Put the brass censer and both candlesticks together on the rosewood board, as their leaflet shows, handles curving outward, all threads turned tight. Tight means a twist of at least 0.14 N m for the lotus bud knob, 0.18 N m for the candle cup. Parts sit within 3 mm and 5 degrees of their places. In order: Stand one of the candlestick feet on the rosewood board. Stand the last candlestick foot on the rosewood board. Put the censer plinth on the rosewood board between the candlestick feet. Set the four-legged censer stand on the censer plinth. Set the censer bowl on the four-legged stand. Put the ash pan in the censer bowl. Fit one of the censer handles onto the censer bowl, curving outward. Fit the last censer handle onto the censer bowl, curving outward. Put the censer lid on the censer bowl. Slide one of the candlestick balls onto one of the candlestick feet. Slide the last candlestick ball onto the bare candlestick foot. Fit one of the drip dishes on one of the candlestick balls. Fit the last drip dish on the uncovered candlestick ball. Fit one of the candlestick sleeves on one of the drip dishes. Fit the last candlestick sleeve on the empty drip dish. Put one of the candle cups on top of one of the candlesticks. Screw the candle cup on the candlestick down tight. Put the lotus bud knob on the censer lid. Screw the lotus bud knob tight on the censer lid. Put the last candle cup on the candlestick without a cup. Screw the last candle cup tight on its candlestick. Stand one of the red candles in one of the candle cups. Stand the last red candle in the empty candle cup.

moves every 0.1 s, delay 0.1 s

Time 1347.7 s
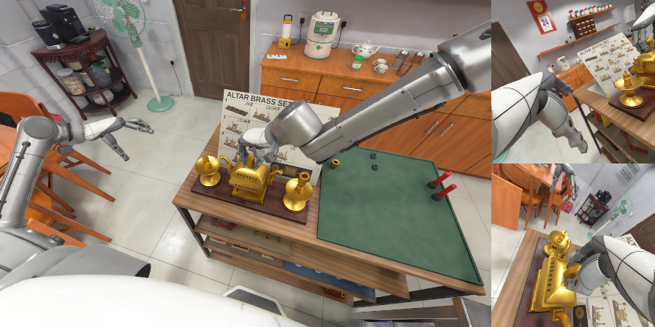C550 R508616348500600500424500565017t516533634i526568636m507564636r489544572e592510307 L410617370544589512445538426104t509510633i525388635m506387635r489387631e373609263

Rt501512497i499493498m500496497r500500497
Rt502519494i498490497m500493496
R501499498t501515495i498491497m500494497r500500497
Rt501515496r500500497
Rt501514496r500500497
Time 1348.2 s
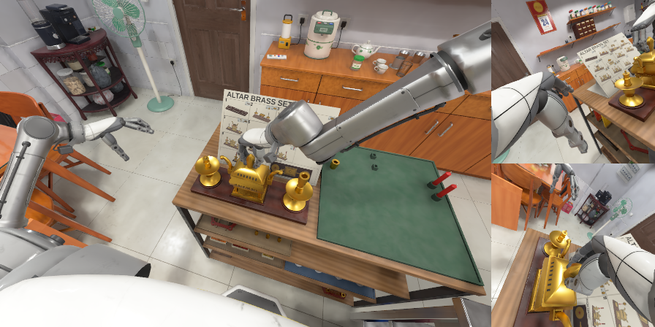C550 R508616347500600500424500565013t516535634i526567635m507562634r489544569e592510307 L410617370544589512445537426104t509510633i525388635m506387635r489387631e372609263

Rt501514496r500500497
R501499499t501514495r500501497
R502499499t501514495r500501497
R503499499t501514495r500501497
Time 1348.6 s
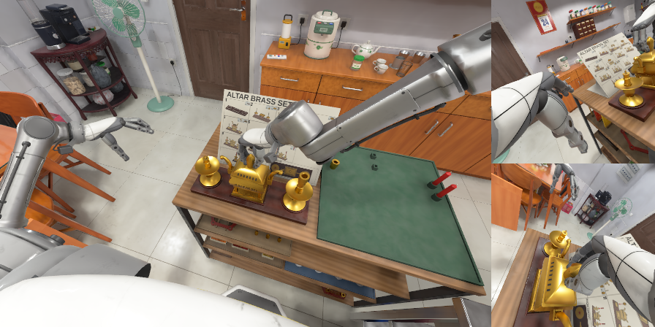C550 R508616348500600500424500565013t516535634i526567635m507562634r489544565e592510307 L410617370544589512445537426104t509510633i525388635m506387635r489387631e373609263

R503499500t501514496i499490497r500501497
R504499500t501515496m499494498
R504499500t501517495i498488497m499494498r500501498
R504499500t500514496i497489497m500496499r500501499
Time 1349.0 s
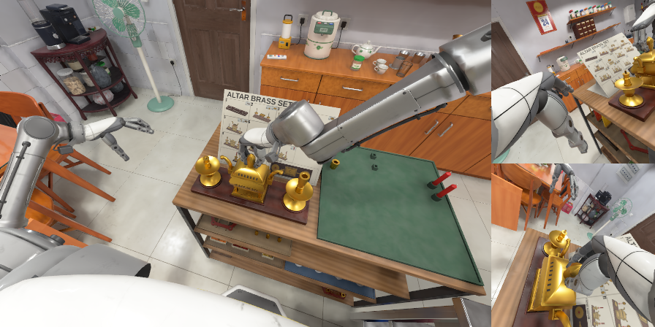C550 R509616348500600500424500565012t516536634i527567636m506561634r489546561e593511307 L410617370544589512445538426104t509510633i525388635m506387635r489387631e373609263

Rt501516495i497487496m500495498
Rt501518493i497485494m500494497
R503499500t501519493
Rt501519493
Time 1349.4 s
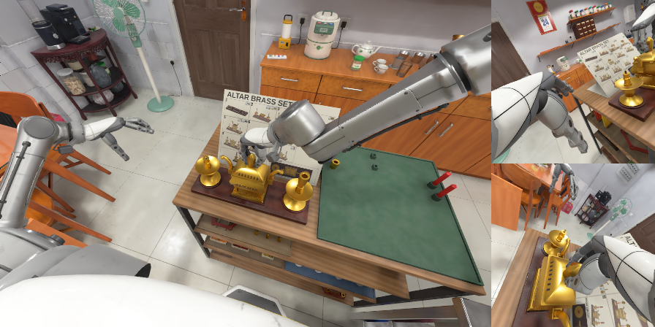C550 R509616348500600500424500565011t516537634i527568636m507560634r489547560e593511307 L410617370544589512445538426104t509510633i525388635m506387635r489387631e373609263

Rt501519493
Rt501518493i496484495m500496498
Rt501518493
Rt500514495i497488496m500497498
Rt500505499i500496499m500499500
Rt500499500i501500500m500501500
Ri500501500
Rt500499500m500501500
